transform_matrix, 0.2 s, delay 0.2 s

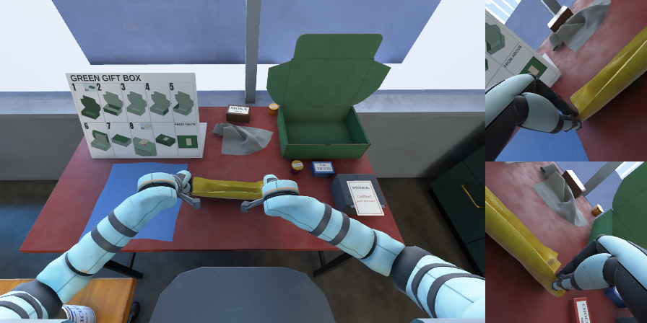R 387 -76 871, 0 0 -100, 100 -5 0, 0, tips 12 34 106, 14 45 106, 5 38 53. L 399 164 872, 0 -1 -100, -100 6 0, 0, tips 13 -32 106, 16 -42 105, 6 -38 53. Base. Head 0 52. Camera 86 0 1464, 58 0 -81, 0 -100 0
right matrix: 0.054 0.999 0.003 0.387 0.999 -0.054 -0.004 -0.076 -0.004 0.004 -1.000 0.871; gripper: 0.000; thumb: 0.012 0.034 0.106; index: 0.014 0.045 0.106; middle: 0.005 0.038 0.053
left matrix: -0.055 -0.998 -0.004 0.399 -0.998 0.055 -0.007 0.164 0.007 0.004 -1.000 0.872; gripper: 0.000; thumb: 0.013 -0.032 0.106; index: 0.016 -0.042 0.105; middle: 0.006 -0.038 0.053
base: 0.000 0.000 0.000
head: -0.002 0.909

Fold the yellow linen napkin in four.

right matrix: 0.027 1.000 0.002 0.418 1.000 -0.027 -0.005 -0.075 -0.005 0.002 -1.000 0.905; gripper: 0.001; thumb: 0.013 0.048 0.101; index: 0.016 0.031 0.101; middle: 0.005 0.037 0.053
left matrix: -0.030 -1.000 -0.001 0.428 -1.000 0.030 -0.007 0.163 0.007 0.001 -1.000 0.905; thumb: 0.013 -0.045 0.102; index: 0.016 -0.031 0.101
